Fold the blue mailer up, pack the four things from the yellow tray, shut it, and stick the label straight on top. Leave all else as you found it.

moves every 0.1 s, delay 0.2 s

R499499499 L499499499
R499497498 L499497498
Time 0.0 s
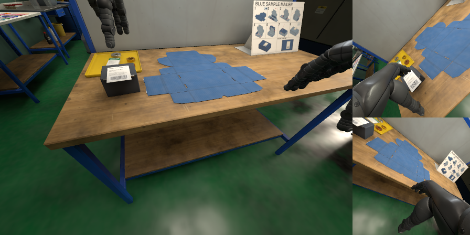C545 R567538296500600500493500600096t515488623i521606624m504606625r487607622l472604602e623508216 L468521330500600500507500400096t515512623i521394624m504394625r487393622l472396602e412508265 E495524

R499493498e499493498 L499492497e502500502
R499487497501500500500e498485496 L500486496501500500500e503497503
R499482497e498477494 L500481496e504493502
R500478497e498471494 L499478497501500500500e504488500
R500475498501500500500e497466494 L499475498e506484498
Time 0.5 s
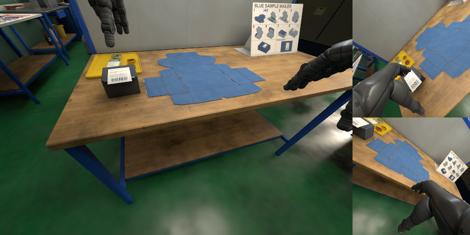C545 R566538297500600500493500600096t515488623i521606624m504606625r487607622l472604602e622508216 L468520331500600500507500400096t515512623i521394624m504394625r487393622l472396602e412510267 E495524

R499471498e496463493 L499472498e507480497
R499469498e494462494 L499469498e509479497
R499470499e495464495 L499470499e509479496
R499474499e496466496 L499474500e507479495
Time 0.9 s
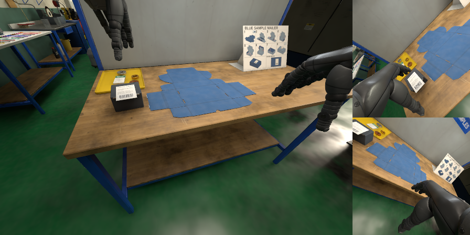C541 R566542305500600501492499600096t515488623i521606624m504606625r487607622l472604602e621509222 L467523338500600501508501400096t515512623i521394624m504394625r487393622l472396602e414517274 E495524

R499476499e497467496 L499477500e505479495
R499474499e496466496 L499475499e506478494
R499474499e496467496 L499474499e506478495
R499474499e496468497 L499474499e506478495
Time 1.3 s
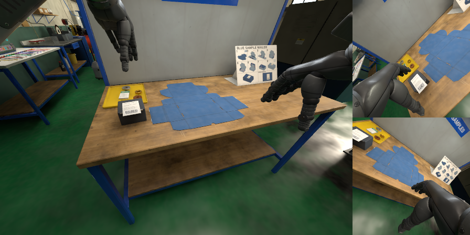C537 R565545314500600501492499600096t515488623i521606624m504606625r487607622l472604602e619509229 L466526347500600501508501400096t515512623i521394624m504394625r487393622l472396602e416521281 E495524

R499476499e497469497 L499477499e505479495
R499476500e497470498 L499477499e505479495
R499475500e496470498 L498476500e506478495
R499476500e497471498 L499476500e506479496
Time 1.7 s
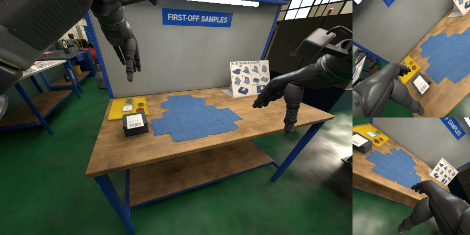C534 R564548321500600501492499600096t515488623i521606624m504606625r487607622l472604602e617507235 L465529354500600501508501400096t515512623i521394624m504394625r487393622l472396602e418524286 E495524

R499476499e497471498 L499476500e506479496
R499475499e497471498 L499475499e506478496
R499474499e497472499 L498475500e506478496
R499475500e497473500 L499477500e506479497
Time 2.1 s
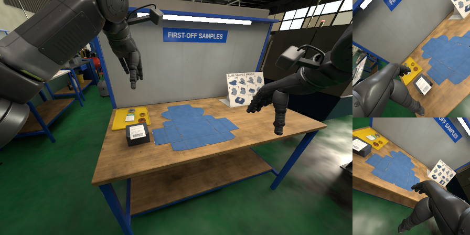C531 R564551329500600501492499600096t515488623i521606624m504606625r487607622l472604602e615509242 L465532362500600501508501400096t515512623i521394624m504394625r487393622l472396602e420529292 E495524

R499476500e497473500 L499477500e506479497
R499476500e497473500 L499476499e506479497
R499477499e498474500 L498477499e505480498
R499476499499500500500e498474500 L498477499e505480498
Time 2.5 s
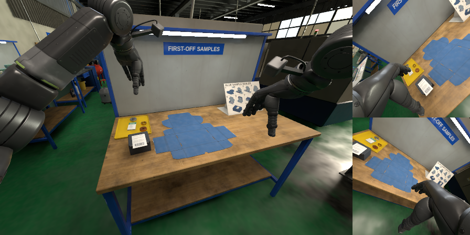C528 R563552335500600501492499600096t515488623i521606624m504606625r487607622l472604602e613509247 L464534368500600501508501400096t515512623i521394624m504394625r487393622l472396602e422531296 E495524

R499477499e498475500 L499477499e506480498
R498477499e498477500 L499478500e506481499
R498479499e499478500 L499480500e505482499
R499478499e500478500 L498479499499500500500e505482500
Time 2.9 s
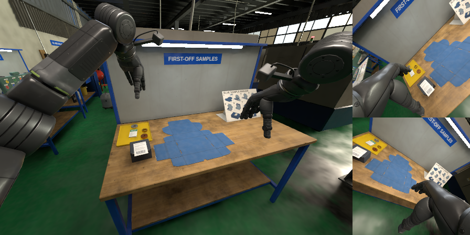C527 R563554339500600500492500600096t515488623i521606624m504606625r487607622l472604602e612509251 L463535372500600501508501400096t515512623i521394624m504394625r487393622l472396602e423533299 E495524

R499479499e500477501 L498479499e505483501
R499481500e500477501 L499481499e503485501
R498485499e500481501 L499486499e501489502
R498490499e500488501 L499491499e502495502
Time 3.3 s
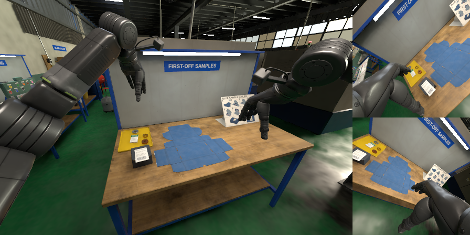C526 R563555341500600500492500600096t515488623i521606624m504606625r487607622l472604602e612509253 L463537374500600500508500400096t515512623i521394624m504394625r487393622l472396602e425535301 E495524

Re501495501 L499495499e503500502
R499497499 Le504501502
hold
hold
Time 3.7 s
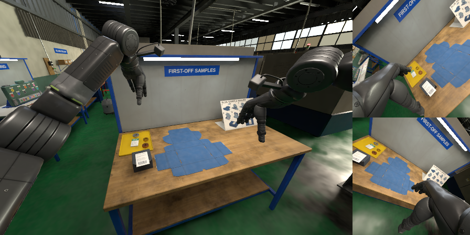C525 R562557343500600500492500600096t515488623i521606624m504606625r487607622l472604602e612510255 L463539376500600500508500400096t515512623i521394624m504394625r487393622l472396602e426539303 E495524

hold
hold
R499499498 L498500499e503505502
R499505499e501508502 L499505499e509518506
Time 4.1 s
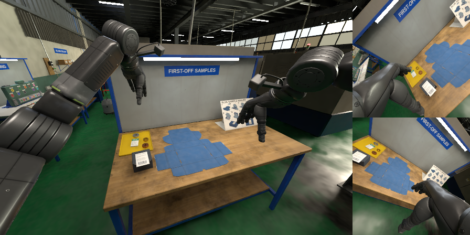C525 R562557343499600500492500600096t515488623i521606624m504606625r487607622l472604602e612510255 L463539376500600499508500400096t515512623i521394624m504394625r487393622l472396602e426539303 E495524

R499511499e502515503 L499511499e515530509
R499513499e502518503 L500514499e519533510
R499507498e501512501 L499508498e519526508
Re500505500 Le513513504
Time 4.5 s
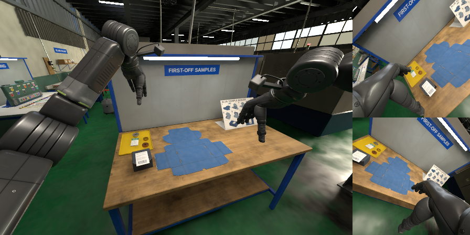C525 R562557343500600500492500600096t515488623i521606624m504606625r487607622l472604602e612511255 L463539376500600500508500400096t515512623i521394624m504394625r487393622l472396602e429543305 E495524

L498497497
hold
hold
hold
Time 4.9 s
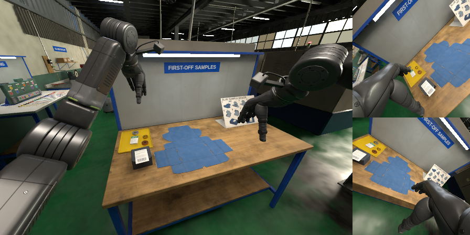C526 R562556342499600500492500600096t515488623i521606624m504606625r487607622l472604602e613511254 L463539375500600500508500400096t515512623i521394624m504394625r487393622l472396602e434547306 E495524

hold
R502498499
R507497499501501500500
R513495499502502501500
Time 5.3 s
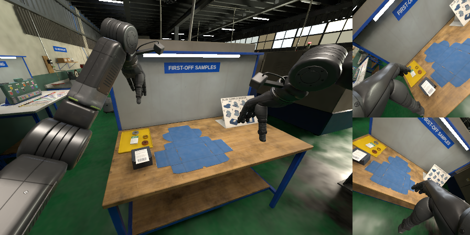C526 R562557342500600500492500600096t515488623i521606624m504606625r487607622l472604602e613511254 L463539375500600500508500400096t515512623i521394624m504394625r487393622l472396602e434547306 E495524

R520494500502502501500
R528493500503502502500
R535494499503503502500
R540496498504504503500
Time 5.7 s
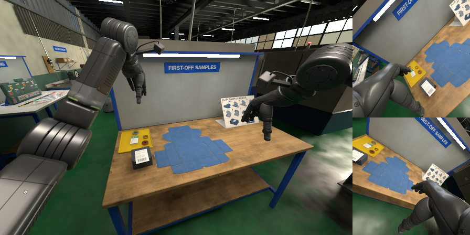C526 R567555342498600502493498600096t515488623i521606624m504606625r487607622l472604602e615513253 L463539375500600500508500400096t515512623i521394624m504394625r487393622l472396602e434546306 E495524

R543498498504504503500
R546502498504503504500
R546508498503502505500
R544514498502502505500
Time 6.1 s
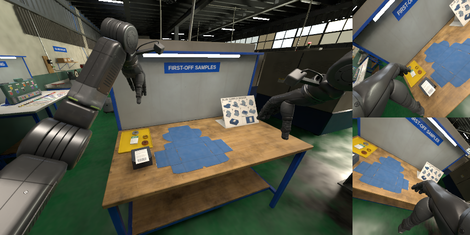C526 R582554342495600507498493600096t515488623i521606624m504606625r487607622l472604602e623523247 L463539375500600500508500400096t515512623i521394624m504394625r487393622l472396602e434546306 E495524

R542521499502501505500
R536527500502500506500
R528534504501498506500
R519539508500496506500
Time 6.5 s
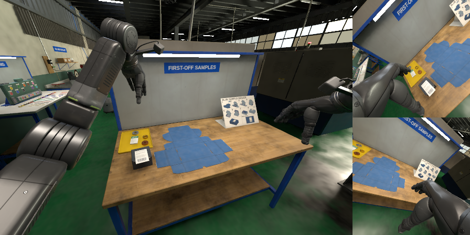C526 R600559342488599511501489599096t515488623i521606624m504606625r487607622l472604602e632541244 L463539375500600500508500400096t515512623i521394624m504394625r487393622l472396602e434547306 E495524

R509544513499495506500e500558519
R497549519498494506500e494559526
R486554527495496507500e488555534
R477560533492500507500e482549541
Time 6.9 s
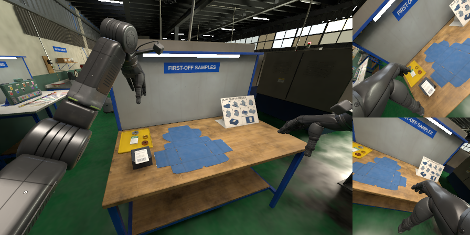C526 R608575345478597511498489599096t515488623i521606624m504606625r487607622l472604602e635566248 L463539375500600500508500400096t515512623i521394624m504394625r487393622l472396602e434547306 E495524

R468560537490503506500e478541543
R458555538490503503500e474532545
R449548537490501500500e470524547
R443539535492499497500e467517548
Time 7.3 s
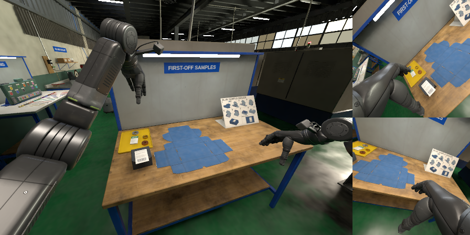C526 R602594355470595503496496600096t515488623i521606624m504606625r487607622l472604602e628585263 L463539375500600500508500400096t515512623i521394624m504394625r487393622l472396602e434547306 E495524

R440531532494498494500e466510546
R440523529496497492500e465504544
R442514526497497491500e465498541
R446508522499497490500e466494537
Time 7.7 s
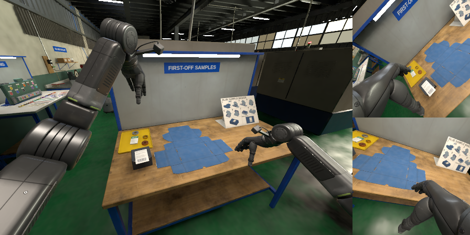C526 R580614371471595489496510599096t515488623i521606624m504606625r487607622l472604602e616593281 L463539375500600500508500400096t515512623i521394624m504394625r487393622l472396602e434547306 E495524

R450503519501497489500e468491533
R457499516502497489500e471490528
R463497513502497490500e473489524
R469495511503497491500e477489519
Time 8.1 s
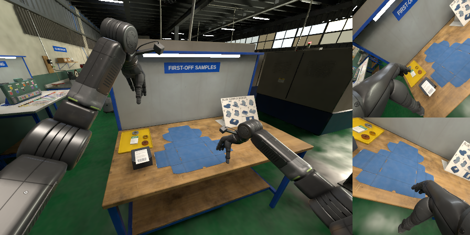C526 R559619380485598485494514599096t515488623i521606624m504606625r487607622l472604602e603591296 L463539375500600500508500400096t515512623i521394624m504394625r487393622l472396602e434547306 E495524

R476494508503498492500e481490515
R482495505503499494500e486493511
R488496503
R494498501501500498500
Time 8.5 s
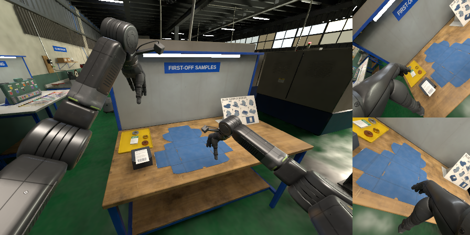C526 R548618385498599488492512599096t515488623i521606624m504606625r487607622l472604602e594586304 L463539375500600500508500400096t515512623i521394624m504394625r487393622l472396602e434547306 E495524

hold
hold
hold
hold
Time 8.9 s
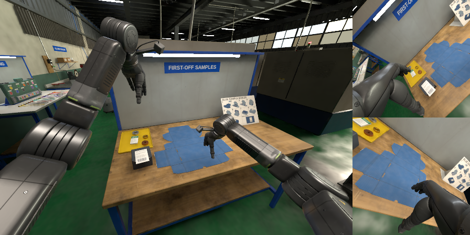C526 R545617387501599489492511599096t515488623i521606624m504606625r487607622l472604602e592585305 L463539375500600500508500400096t515512623i521394624m504394625r487393622l472396602e435546306 E495524

R499498498
R499497498
R499497498
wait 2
B500499500
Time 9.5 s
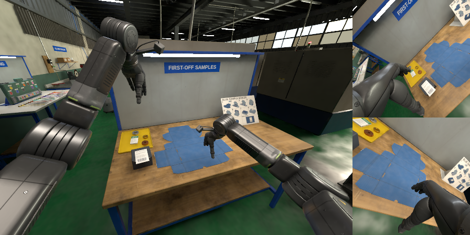C526 R545617386501599490492510599096t515488623i521606624m504606625r487607622l472604602e592585305 L463539375500600500508500400096t515512623i521394624m504394625r487393622l472396602e434546306 E495524

B503495502
B507487505
B512478508
B516468510
B520460513
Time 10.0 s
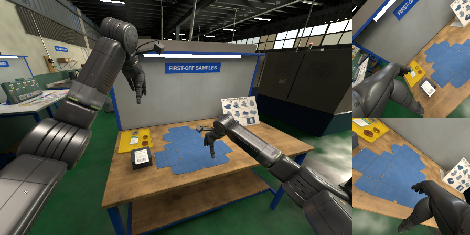C525 R545616387501599490492510599096t515488623i521606624m504606625r487607622l472604602e593585306 L464538375500600500508500400096t515512623i521394624m504394625r487393622l472396602e436547307 E495524

B524453516
B528449518
B530444519
B532441521
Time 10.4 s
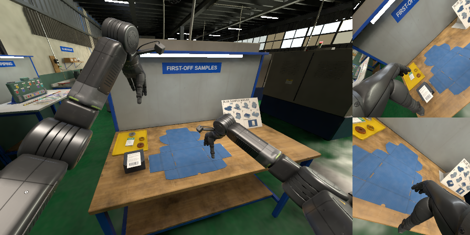C526 R545617387501599490492510599096t515488623i521606624m504606625r487607622l472604602e590585304 L464539375500600500508500400096t515512623i521394624m504394625r487393622l472396602e433546305 E495524

B532439522
B533438521
B532439521
B531442520
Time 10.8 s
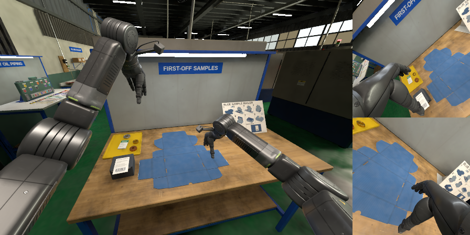C526 R545617386501599490492511599096t515488623i521606624m504606625r487607622l472604602e589585303 L463539375500600500508500400096t515512623i521394624m504394625r487393622l472396602e432546304 E495524

B529445519
B527450517
R498498498 B523457515
B519463513
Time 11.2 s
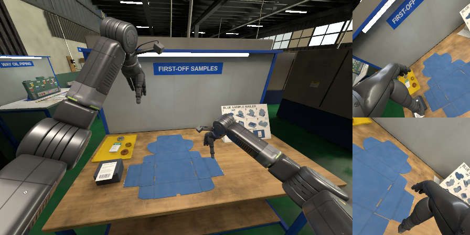C526 R544617386501599489492511599096t515488623i521606624m504606625r487607622l472604602e589585303 L463539374500600500508500400096t515512623i521394624m504394625r487393622l472396602e431547304 E495524

B514471510
B510480507
B506489503
hold
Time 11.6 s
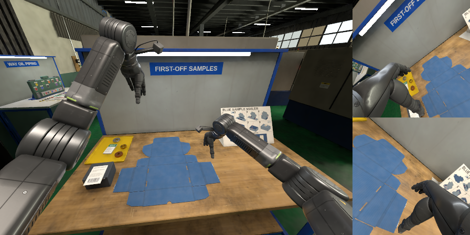C526 R544617386501599489492511599096t515488623i521606624m504606625r487607622l472604602e590585304 L463539374500600499508499400096t515512623i521394624m504394625r487393622l472396602e432547304 E495524

hold
hold
hold
hold
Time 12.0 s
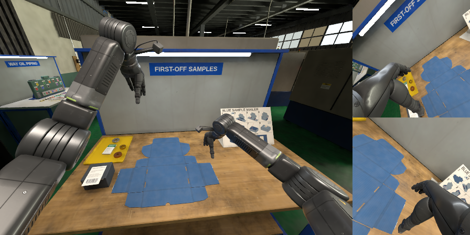C526 R544617386501599490492510599096t515488623i521606624m504606625r487607622l472604602e592585305 L463539374500600500508500400096t515512623i521394624m504394625r487393622l472396602e434547306 E495524

hold
hold
hold
hold
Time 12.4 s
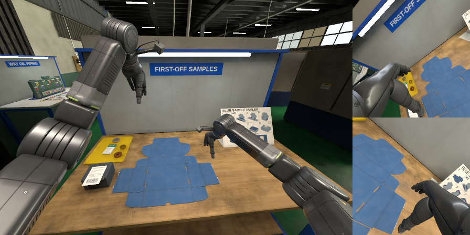C526 R545617386501599490492511599096t515488623i521606624m504606625r487607622l472604602e592585305 L463539375500600500508500400096t515512623i521394624m504394625r487393622l472396602e434546306 E495524

hold
hold
E501509
E506532
E511563
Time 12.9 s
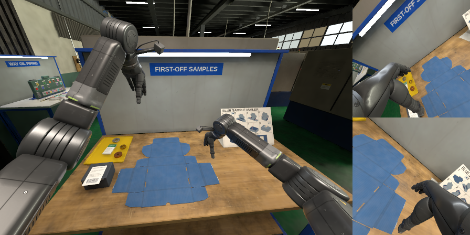C526 R545617386501599490492510599096t515488623i521606624m504606625r487607622l472604602e592585305 L463539375500600500508500400096t515512623i521394624m504394625r487393622l472396602e435546306 E495524

E516588
E517594
E514578
E508548
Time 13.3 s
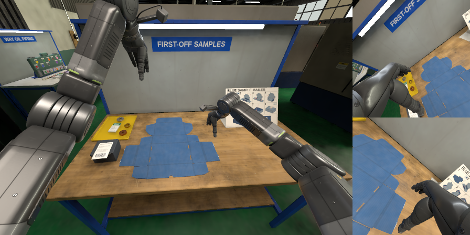C537 R551612385501599489496511599096t515488623i521606624m504606625r487607622l472604602e595581302 L469534376500600500505500400096t515512623i521394624m504394625r487393622l472396602e437542309 E497536

hold
hold
hold
hold
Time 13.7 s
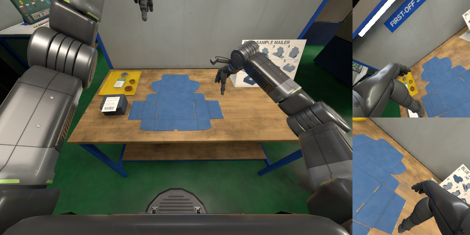C552 R558607384500599489501511599096t515488623i521606624m504606625r487607622l472604602e598575299 L476529379500600500500500400096t515512623i521394624m504394625r487393622l472396602e442536313 E500551

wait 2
R499503500 L491519501e484512503
R499507502 L484540504499500500500e467526502
R499510504 L478556506498500500500e457533501
R498509504 L478556507498500499500e465533499
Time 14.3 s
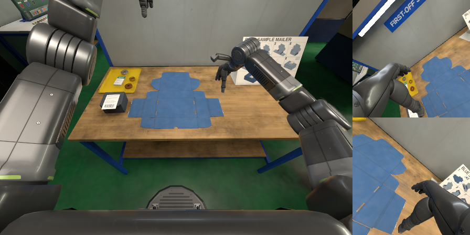C553 R559607384500599490501510599096t515488623i521606624m504606625r487607622l472604602e598575299 L477529380500600500499500400096t515512623i521394624m504394625r487393622l472396602e440537314 E500552

R499509503 L479555506498500499500
R500510502 L480554505498500500500
R500510503 L480554505498500500500
R499509503 L480554506
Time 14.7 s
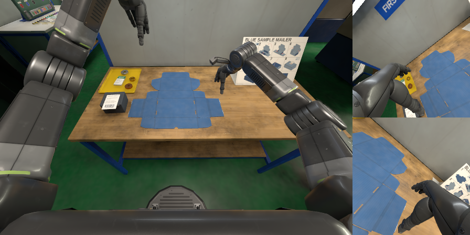C553 R559611386500599489501511599096t515488623i521606624m504606625r487607622l472604602e598577299 L468552383500600497500497400096t515512623i521394624m504394625r487393622l472396602e426551314 E500552

R499509503 L480555506498500500500
R499509503 L479554506
R500509504 L480554506498500500500
R500510503 L480554506
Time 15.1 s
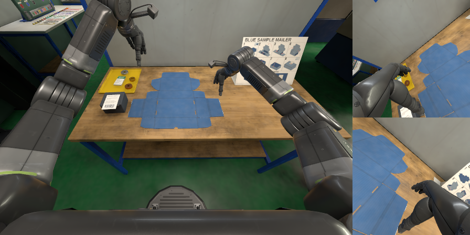C553 R559615387500599489501511599096t515488623i521606624m504606625r487607622l472604602e596578300 L462571385500600495499495400096t515512623i521394624m504394625r487393622l472396602e418566311 E500552

R500510503 L480555506498500500500
R500510503 L479555506
R500509504 L480554506499500500500
R500509503 L480554506499500500500
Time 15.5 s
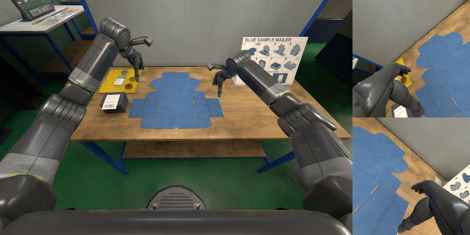C553 R559620389500599489501511599096t515488623i521606624m504606625r487607622l472604602e595580300 L453595388500600492499492400096t515512623i521394624m504394625r487393622l472396602e413577307 E500552

R500509503 L481554506499500499500
R500509503 L481551506499500500500
L487533503499500500500
R500501500 L495513501
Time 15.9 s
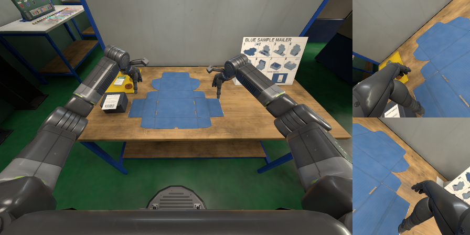C553 R559624391500599489501511599096t515488623i521606624m504606625r487607622l472604602e593581301 L445617391500600490499490400096t515512623i521394624m504394625r487393622l472396602e411586303 E500552

hold
hold
hold
hold
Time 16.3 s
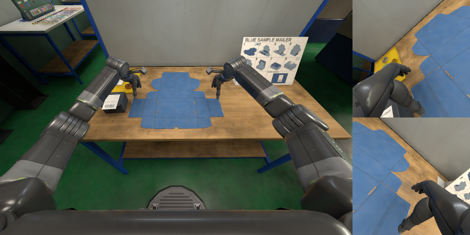C553 R559626392500599489501511599096t515488623i521606624m504606625r487607622l472604602e592582301 L442626392500599489499489401096t515512623i521394624m504394625r487393622l472396602e412589301 E500552

hold
L500497498
hold
hold
hold
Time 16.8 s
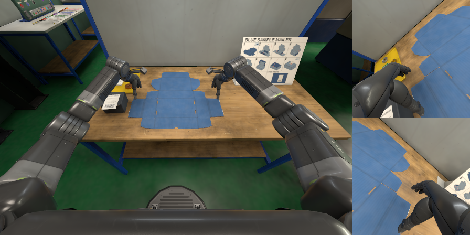C553 R559626392500599489501511599096t515488623i521606624m504606625r487607622l472604602e592582301 L442626392500599489499489401096t515512623i521394624m504394625r487393622l472396602e412589301 E500552

R500499499
Le506506500
Le513513500
Le518517500
Le520516499
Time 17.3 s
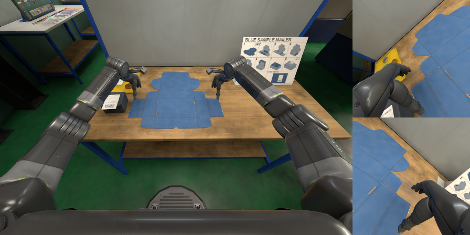C553 R559626392500599489501511599096t515488623i521606624m504606625r487607622l472604602e592581301 L442625392500599489499489401096t515512623i521394624m504394625r487393622l472396602e412589301 E500552

Le522515500
Le523513500
Le521511500
hold
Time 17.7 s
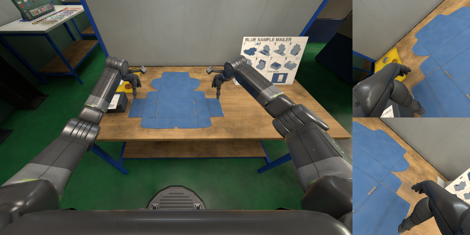C553 R559625392500599490501510599096t515488623i521606624m504606625r487607622l472604602e592581301 L442625392500599489499489401096t515512623i521394624m504394625r487393622l472396602e419595301 E500552

hold
hold
R498515498 L498515497
R497531497500499500500 L497531495500499500500
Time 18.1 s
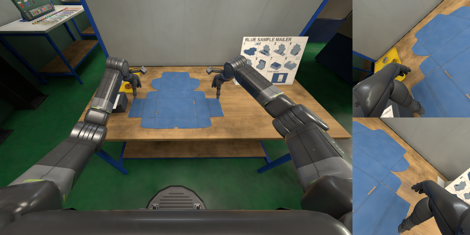C553 R559625392500599489501511599096t515488623i521606624m504606625r487607622l472604602e592581301 L442625392500599489499489401096t515512623i521394624m504394625r487393622l472396602e424599300 E500552

R497540496 L497540494
R497534497 L497534495
R498527496 L499527495
R499520496 L499520496
